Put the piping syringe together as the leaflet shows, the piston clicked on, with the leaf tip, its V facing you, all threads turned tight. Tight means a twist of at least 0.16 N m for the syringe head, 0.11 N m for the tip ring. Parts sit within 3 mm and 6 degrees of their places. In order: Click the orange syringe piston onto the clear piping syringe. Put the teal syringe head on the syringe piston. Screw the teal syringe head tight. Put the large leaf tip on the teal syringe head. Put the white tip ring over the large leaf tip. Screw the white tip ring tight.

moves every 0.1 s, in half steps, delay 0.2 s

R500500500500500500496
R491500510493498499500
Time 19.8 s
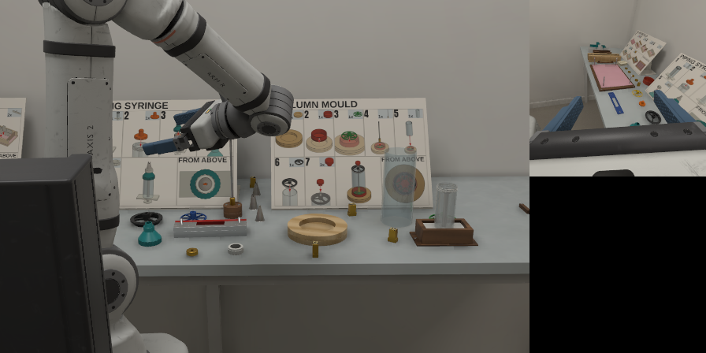C518 R452561519413525541535475590110e443495446

R480498524483498497489
R465498540475496494500
R457496550470496492493
R452498559466498489500
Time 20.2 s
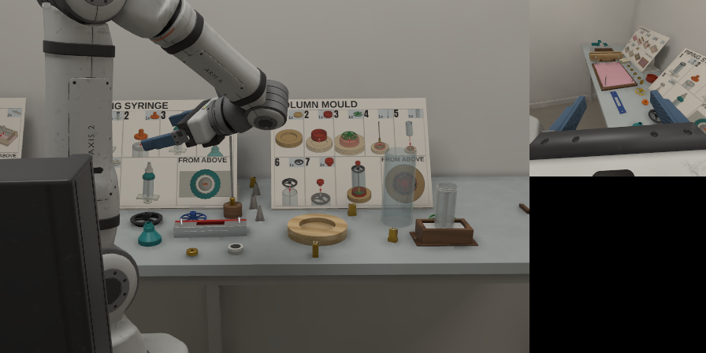C518 R449561522412530538534482592099e442495447

R450500564466502487492
R447504568467504484500
R445506573468506482491
R442512576469508481500
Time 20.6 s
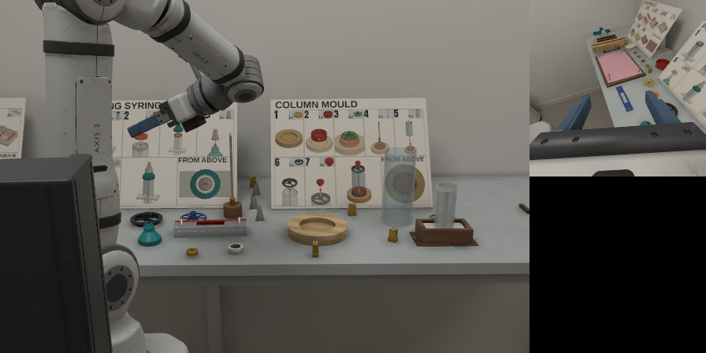C518 R439561535415545528532502595084e442496449

R441518579473512479491
R441528579475516478500
R445542577479518477491
R448556574482518475500
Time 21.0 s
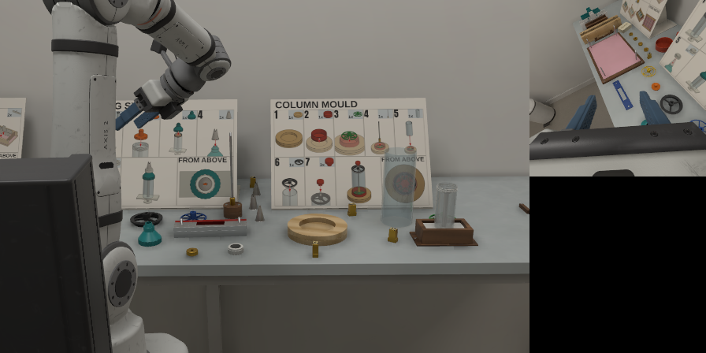C518 R427564551424562521539517590066e442496456

R452568570485520476490
R456576563488522477500
R459580560491524475492
R463582558494524476500
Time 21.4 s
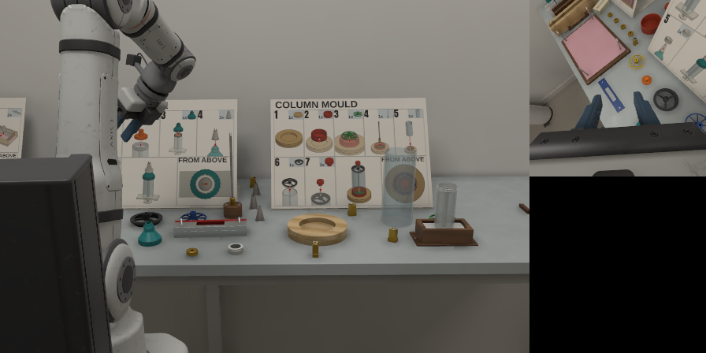C518 R417576566438576520554522582047e440499467

R464586558496526476500
R467588554498526477500
R466588552501526478500
R468586551502526479500
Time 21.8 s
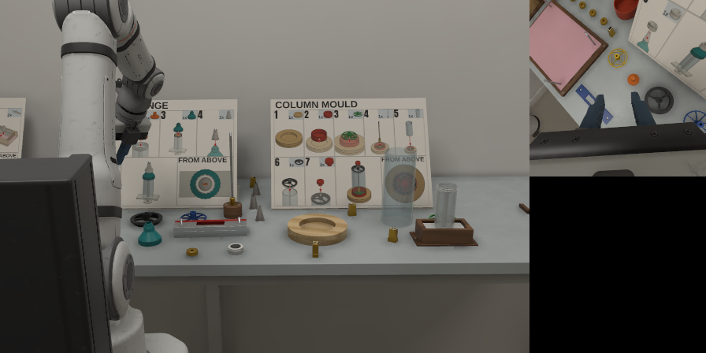C518 R409594578456586525570515570040e436502478

R471582548503526481500
R476566539504522485500
R484546527503514488500
R492526517503508492500
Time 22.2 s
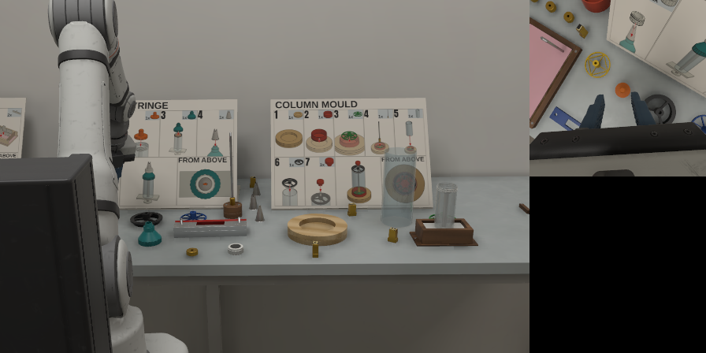C518 R403611589474591531583504556040e430508490

R497512508501504497500
R500502500
hold
hold
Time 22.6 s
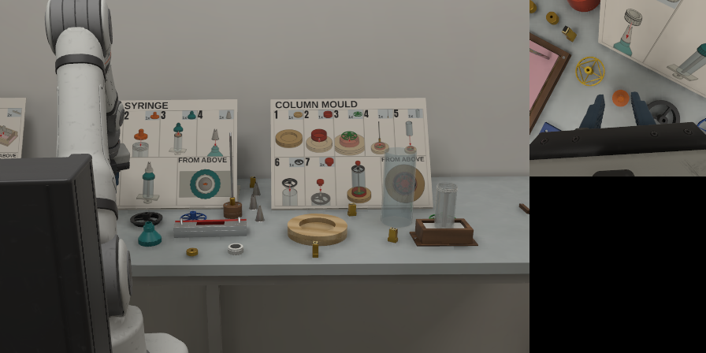C518 R401616592480592534586500551040e426512495

R502514499
R504534500
R505550502
R505556502
R503550501
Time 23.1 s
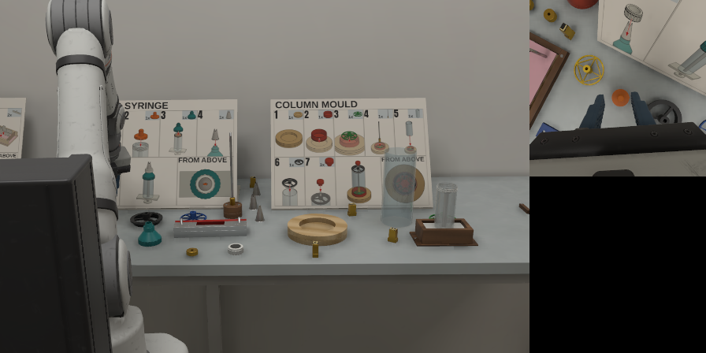C518 R402619591480592534586500551040e426512497

R502538499
R500522500
R500508500
hold
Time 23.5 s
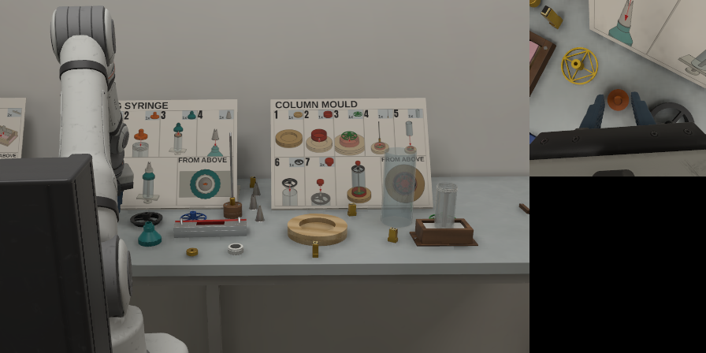C518 R402629592480592534586500551040e425516502

R499500498500500500468
hold
hold
hold
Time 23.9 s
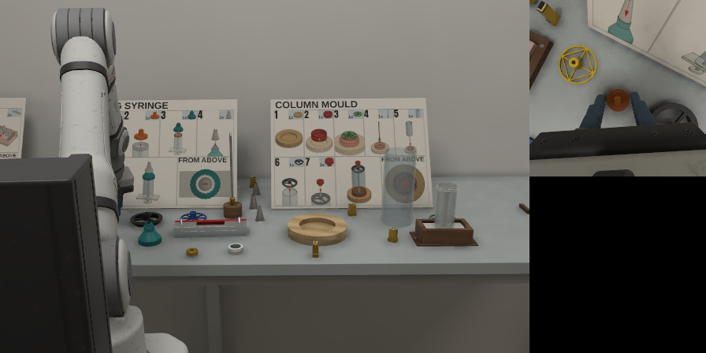C518 R402630592480592534586500551039e425517502

hold
hold
hold
R500486500
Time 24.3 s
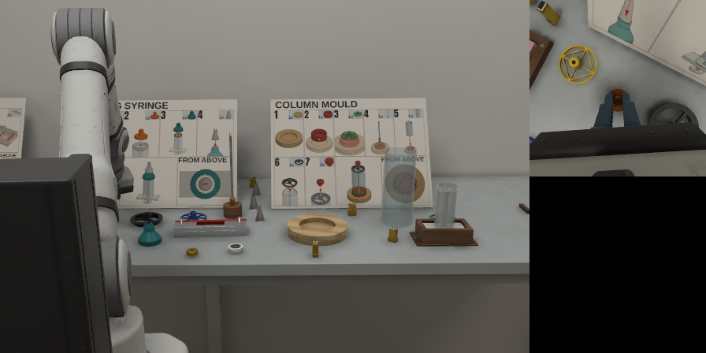C518 R402630592480592534586500551013e425517502

R500468500
R502444495
R505426487
R510426463
R514442434
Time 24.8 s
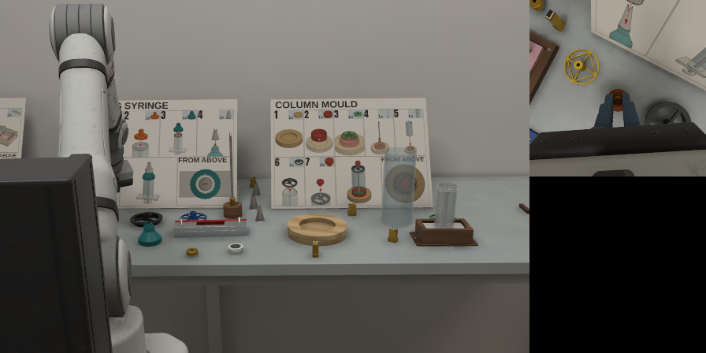C518 R402624592480592534586500551013e426514499

R521460414
R524470406
R523478404
R522482402
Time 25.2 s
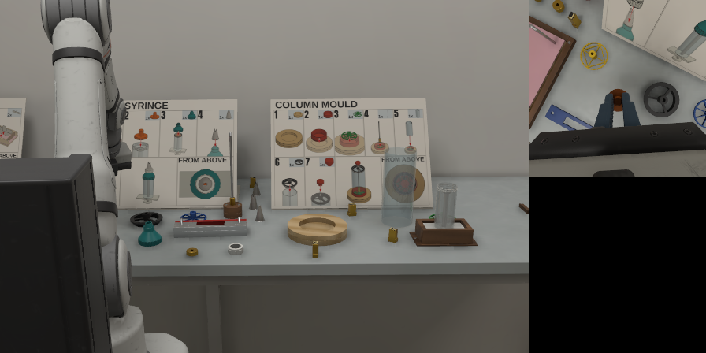C518 R405612580480592534586500551013e429505484

R522486407
R522488411
R516492429
R512494449
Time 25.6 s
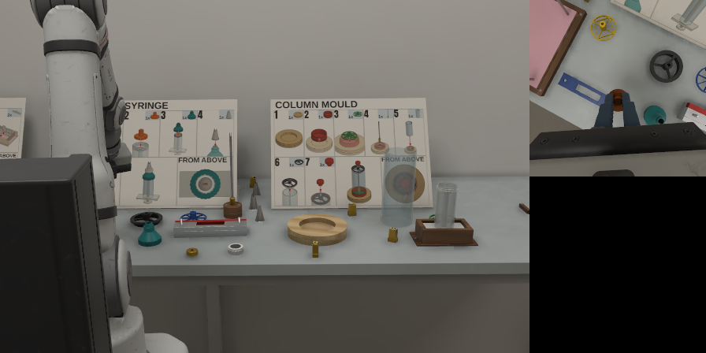C518 R409608560480592534586500551013e432498466

R507496473
R504498489
hold
hold
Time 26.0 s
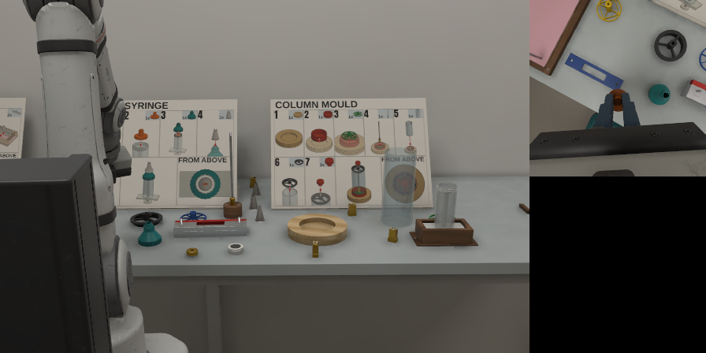C518 R412606548480592534586500551013e434496455

B500500499
B501500495
B503500486
B505500473
B506500460
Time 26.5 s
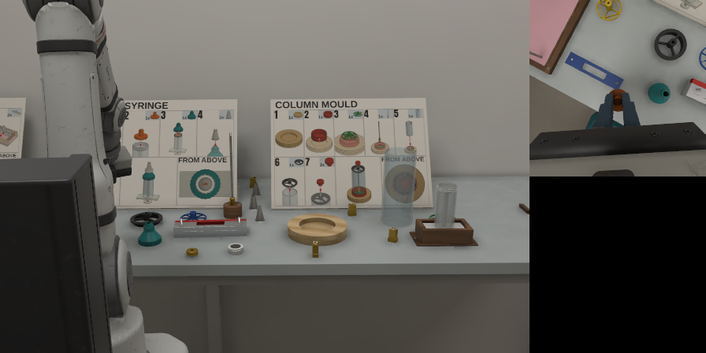C518 R412606548480592534586500551013e434496455

B508500448
R502500499 B510499435
B511499425
R503500501 B512498412
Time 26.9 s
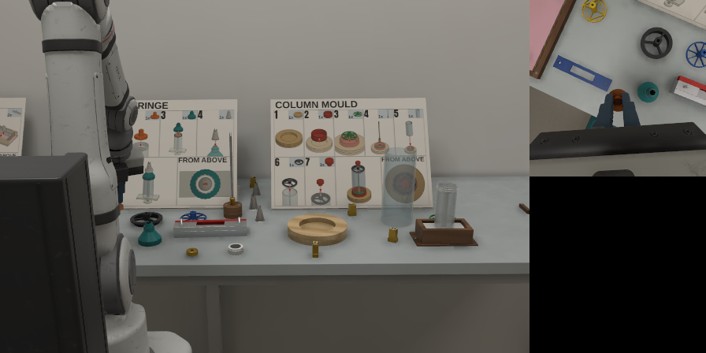C518 R420606552482592535589500545013e436496458

B514497404
B515496396
R503502501 B515497390
B516494387
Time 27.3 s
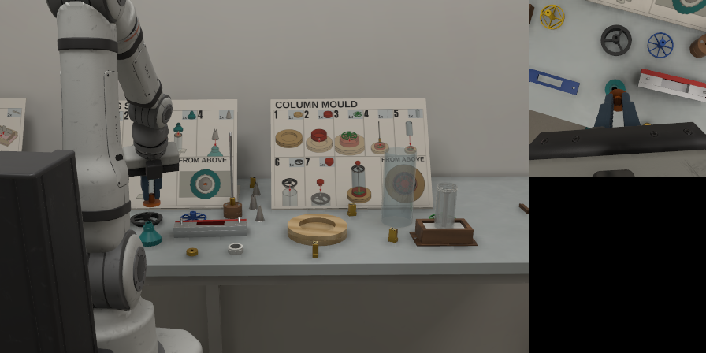C518 R441606558488592538595500530013e441496463

B517492387
B515495388
B515492390
B520486409
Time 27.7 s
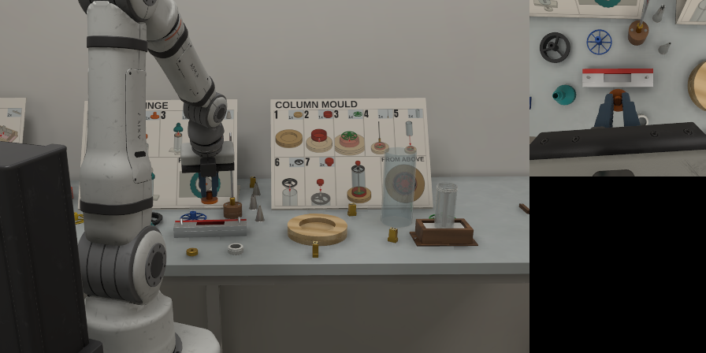C518 R474607561497592539600501506013e450496468

B517491419
B516490419
B517485435
R511504500 B513488438
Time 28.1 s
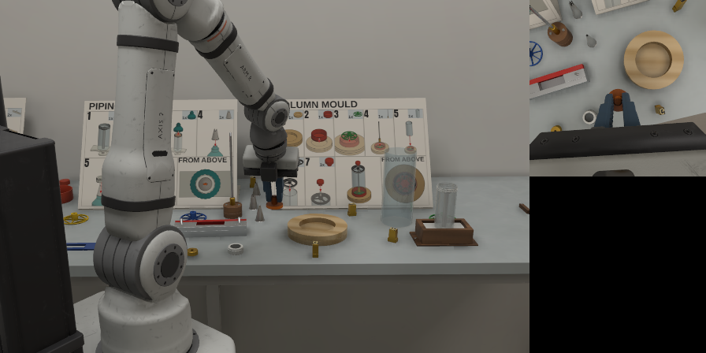C518 R508607552508592538597501477013e459496471

B511487439
B512483454
B509484460
R495498502 B506484465
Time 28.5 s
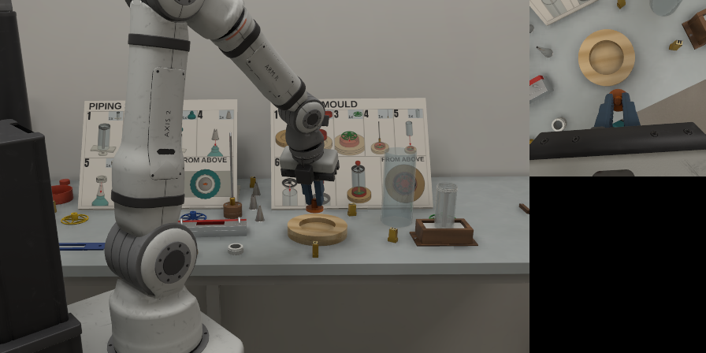C518 R529606543516592536592500460013e467496472

B504482479
B501482486
hold
hold
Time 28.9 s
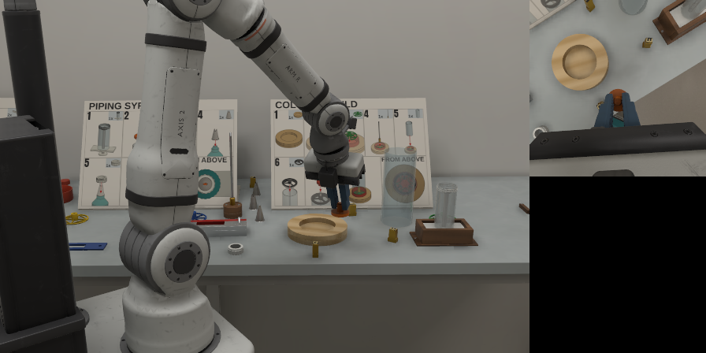C518 R541607538519592535588500452013e471496472

hold
R498500501
hold
hold
